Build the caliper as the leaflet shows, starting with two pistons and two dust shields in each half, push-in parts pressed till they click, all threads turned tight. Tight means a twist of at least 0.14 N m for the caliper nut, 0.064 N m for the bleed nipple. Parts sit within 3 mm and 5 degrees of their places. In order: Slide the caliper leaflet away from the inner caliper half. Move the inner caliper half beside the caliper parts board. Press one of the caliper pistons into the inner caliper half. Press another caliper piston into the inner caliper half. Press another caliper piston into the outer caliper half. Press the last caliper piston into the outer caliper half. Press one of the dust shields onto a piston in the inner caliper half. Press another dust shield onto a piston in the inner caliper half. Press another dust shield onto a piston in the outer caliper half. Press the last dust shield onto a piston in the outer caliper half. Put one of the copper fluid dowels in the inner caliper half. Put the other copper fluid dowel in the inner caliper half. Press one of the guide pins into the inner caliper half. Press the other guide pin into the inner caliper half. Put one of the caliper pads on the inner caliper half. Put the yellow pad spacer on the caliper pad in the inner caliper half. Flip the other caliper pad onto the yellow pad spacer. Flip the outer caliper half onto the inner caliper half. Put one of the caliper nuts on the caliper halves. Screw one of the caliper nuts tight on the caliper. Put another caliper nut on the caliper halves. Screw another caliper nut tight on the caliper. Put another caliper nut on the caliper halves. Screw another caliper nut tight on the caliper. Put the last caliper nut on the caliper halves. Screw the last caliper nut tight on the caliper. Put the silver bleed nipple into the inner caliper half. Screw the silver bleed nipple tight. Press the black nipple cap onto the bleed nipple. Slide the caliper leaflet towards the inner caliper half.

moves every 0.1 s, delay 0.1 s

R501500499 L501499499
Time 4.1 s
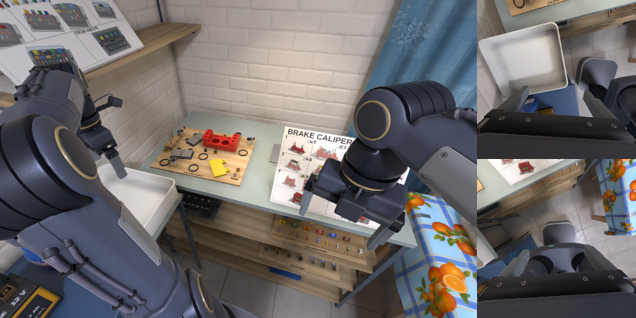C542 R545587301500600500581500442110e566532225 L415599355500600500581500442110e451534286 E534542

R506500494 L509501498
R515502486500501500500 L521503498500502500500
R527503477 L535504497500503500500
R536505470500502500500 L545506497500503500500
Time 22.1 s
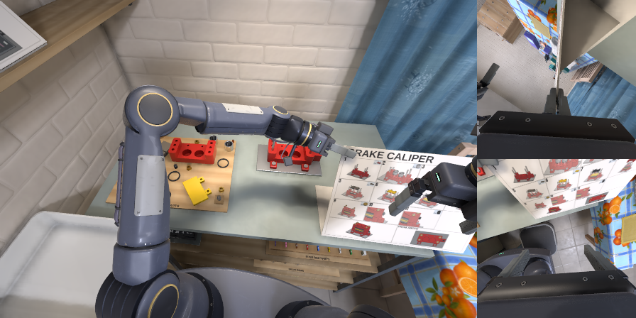C550 R589594290500600500595500468110e593545212 L581607343592526471513549586003e459563333 E512550

hold
L499502499
hold
hold
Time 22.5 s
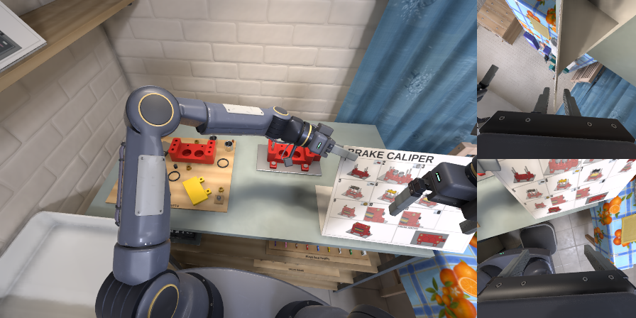C550 R589594290500600500595500468110e593545212 L581608343592526471513548587030e459563333 E512550

hold
hold
hold
R498488502500496500490 L488496502e490498499
R496478508500492500500 L475493506501500501524e481495496
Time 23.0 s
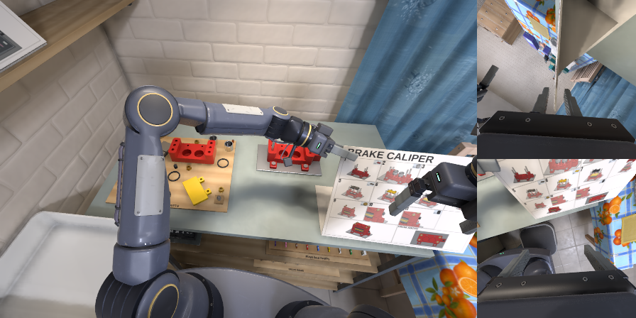C550 R589591291500600500596500471110e592545213 L578608344592527471513548587030e457563333 E512550

R489481524500485500500 L460492513505502501500e474490492
R483492540500479500500 L453496517510505502500e475489489
R480504550500477499500 L456505521518508504500e483491491
R480511551501478499500 L464515521525510507500e492495495
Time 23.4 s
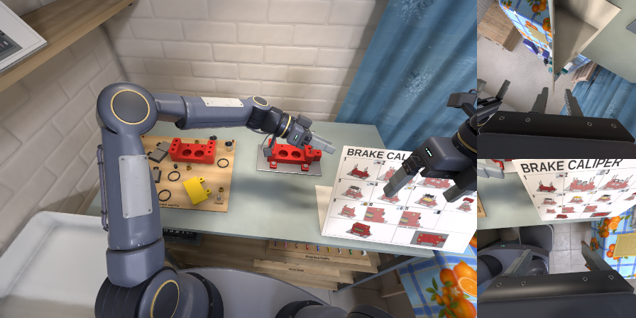C550 R583589307500600499600500500100e586537227 L561608352588536470519531593053e448559329 E512550

R480515551501478500500 L469518521529512508500e497496497
R481515550501478500500 L470519522529513508500e498497497
R481516551501478500500 L470520522528514507500
R480516553501478500500 L469520522528515508500
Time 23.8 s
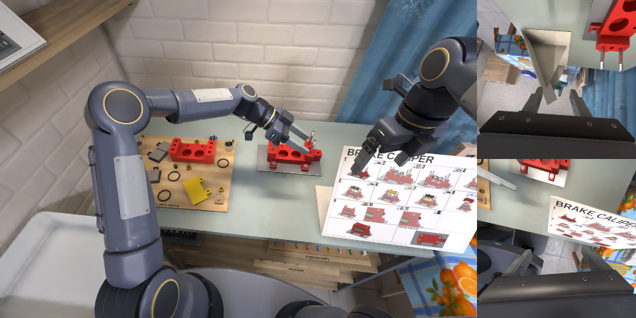C550 R577594326501600500596500527100e573531248 L550615360580553473533499595054e447558328 E512550

R480516553501478501500 L469520522526517508500
R481515551501478500500 L470518521525519508500
R481515551501478500500 L470519521524520509500
R480516552500478500500 L469519522524520509500
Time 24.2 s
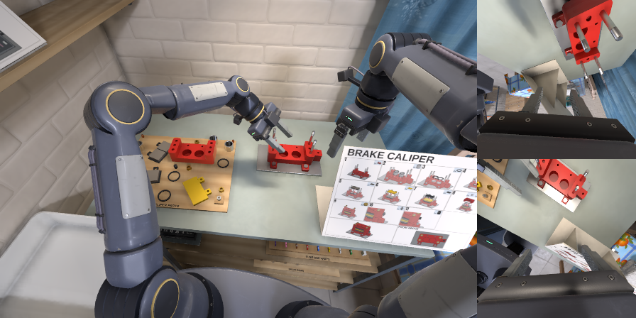C550 R569601348500600500583500556100e563534270 L538623370567571477557471577054e447559329 E512550

R481517550500479500500 L470518521522520509500
R481519550501478501500 L469518522521522510500
R482523548501478501500 L469517522519524510500
R484528545501478500500 L469518521518525511500
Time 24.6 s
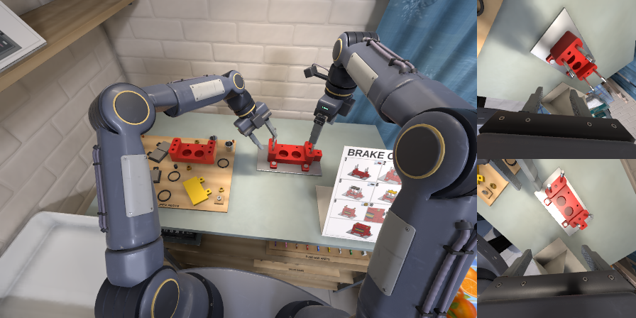C550 R562609369500600499562501579100e559545291 L526631380551584482581461544054e448561331 E512550

R485535541501478500500 L468518522518525511500
R486540537501479500500 L469517522517526511500
R489546530501480500500 L468517522515527511500
R492549524501482500500 L469517522513527512500
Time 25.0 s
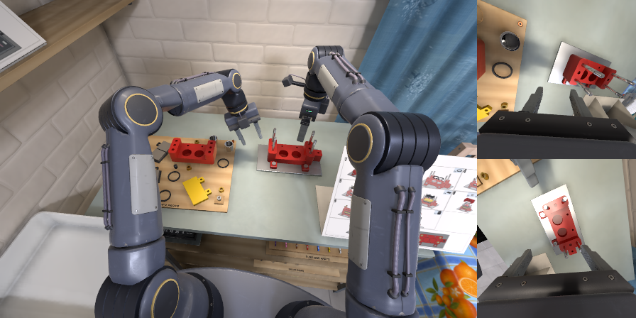C550 R557625385500600499535500594100e557559306 L513639389532594488595468502054e450565333 E512550

R494552516501484500500 L468517521511527513500
R496552510501487500500 L469517522510528513500
R498542504501490500500 L470516522509528513500
R500532501500493500500 L470516521508527513500
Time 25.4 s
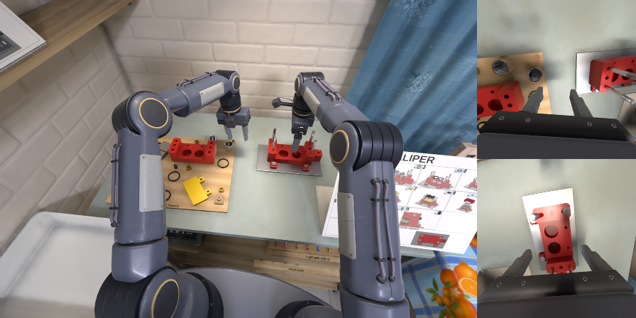C550 R555646390500600500516500599100e557569313 L500646399511599494591488461054e453570337 E512550

R500517499 L477516515506520510500
L486517509504513506500
L494511504
L498504500501502501500
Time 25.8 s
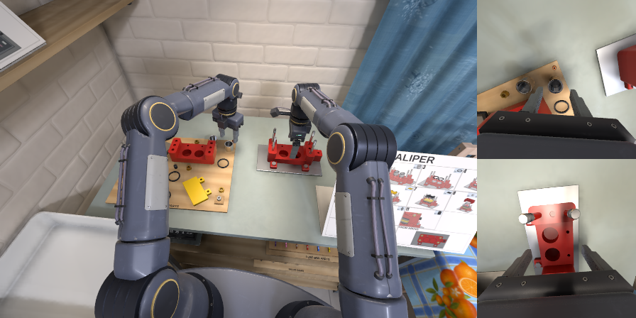C550 R555650390500600500514500599100e557571314 L493653404501600500582499442054e455573339 E512550

L500499499
hold
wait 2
R501499499
L501499498
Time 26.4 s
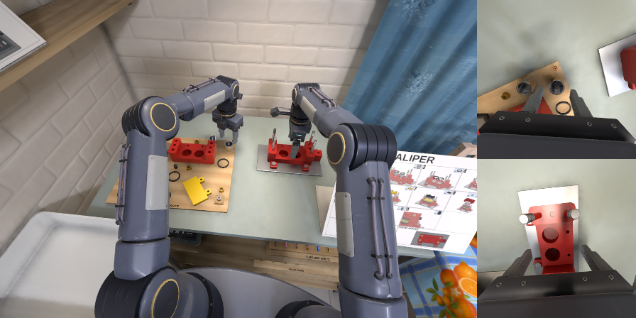C550 R555650390500600500514500599100e557571314 L493652404500600500581500442054e455573339 E512550

hold
hold
hold
R500506498
R499514498e497506503
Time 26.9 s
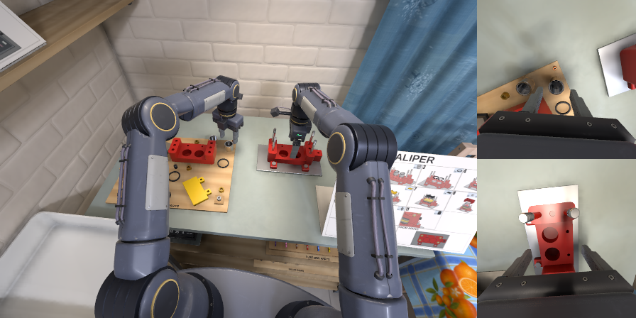C550 R555651390500600500514500599100e557571314 L493652404500600500581500442054e455573339 E512550

R499521498e497509505
R499523498e498510505
R501521498e500510505
R500517498e500509504
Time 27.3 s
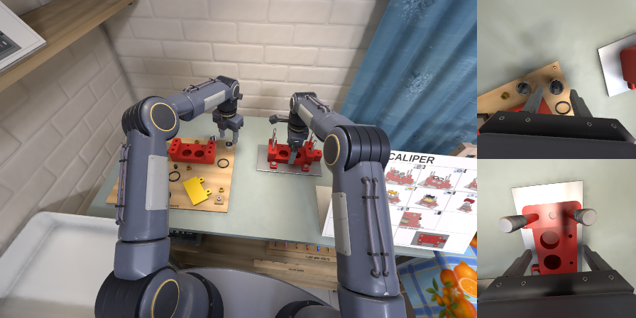C550 R555660390500600500514500599100e556574316 L493652404500600500581500442054e455573339 E512550

R500509499e500506502
Re500504502
hold
R500499499500499501460
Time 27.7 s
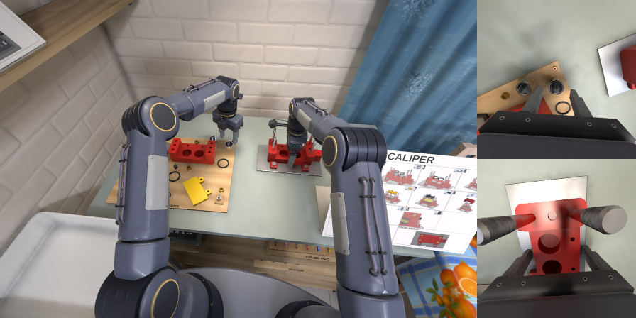C550 R555663390500600500514500599100e556575317 L493652404500600500581500442054e455573339 E512550

R500499499501499501460
R500499499501500500460
hold
hold
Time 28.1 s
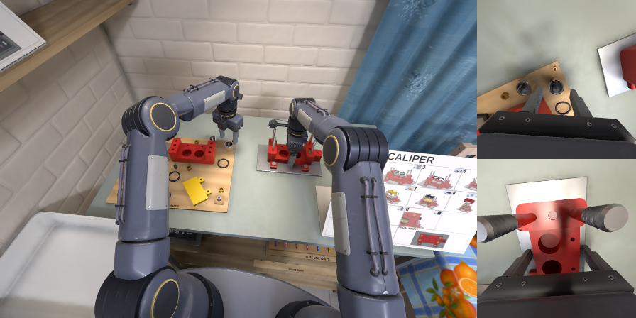C550 R555663390500600501513499599087e556575316 L493653404500600500581500442054e455573339 E512550

R501499499500500500460
R501499498500500500490
R501499498500500500490
R500499498500500500490
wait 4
R501491498
R500484498500501500500
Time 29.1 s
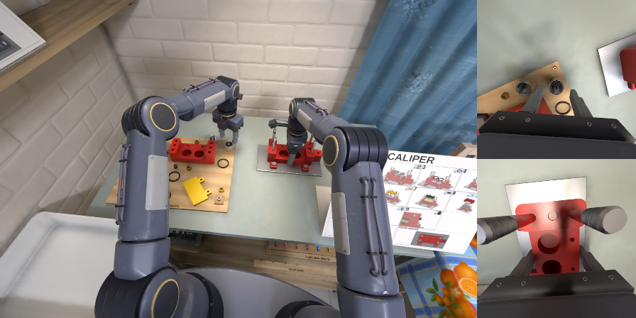C550 R555663390500600501513499599082e556574316 L493653404500600500581500442054e455573338 E512550

R496478496500508500500
R492473494500517500500
R487472494501525500500
R485476495501528500500
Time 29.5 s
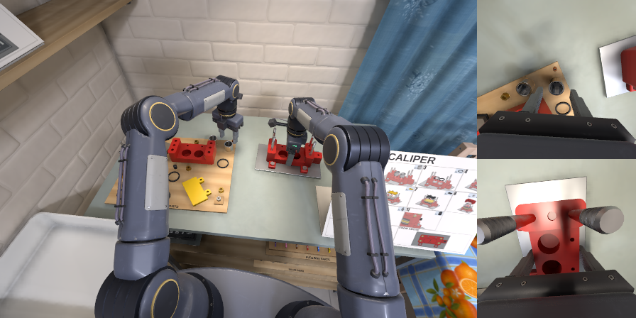C550 R553661387500600499530501596082e554571314 L493652403500600500581500442054e454572337 E512550

R484473493501529500500
R485476492500528500500
R485479492501528500500 L500499498
R485487491500528500500e482499499
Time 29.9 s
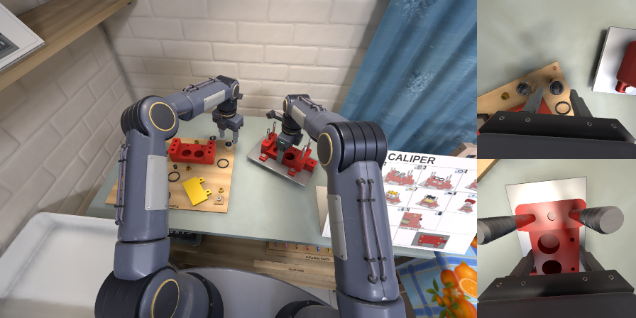C550 R546656385500600500568500574082e548567311 L493652403500600500581500442054e454573337 E512550

R485488490500528500500e481499498
R483487488500527500500e483496497
R479487483500527500500e483492494
R476487478499526500500e481490492
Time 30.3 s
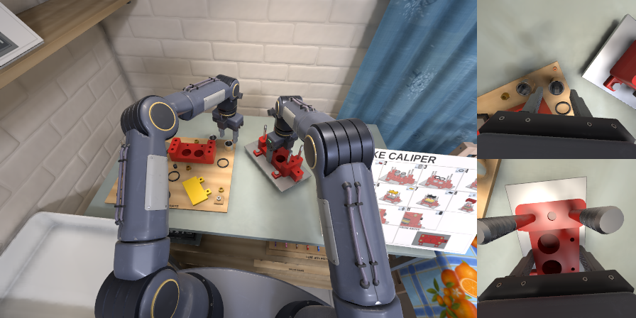C550 R540656381500600501592499539082e540564308 L493652403500600500581500442054e454572337 E512550

R472488472499522500500
R470488468500518501500
R468488465499516501500
R470488466499515501500
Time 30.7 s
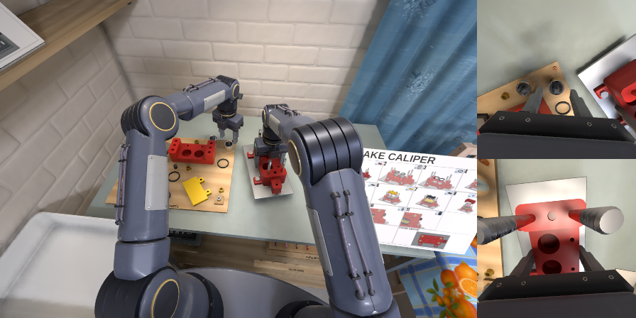C550 R528657370500600501600500507082e531558300 L493652404500600500581500442054e455573338 E512550

R475493473499512500500
R483499481499508500500
R493502490499504501500
R498501496
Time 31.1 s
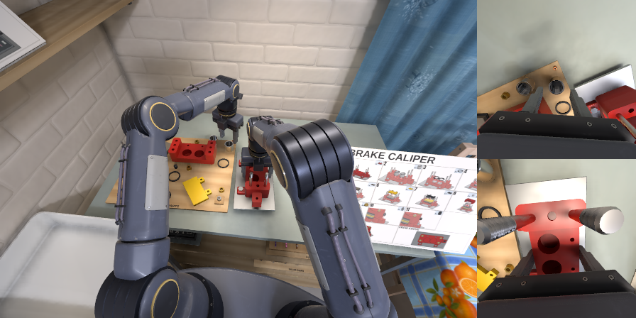C550 R518661361501600500599499490082e525556296 L494652404500600500581500442054e455573338 E512550

R501496499
R501490499500500500500
hold
hold
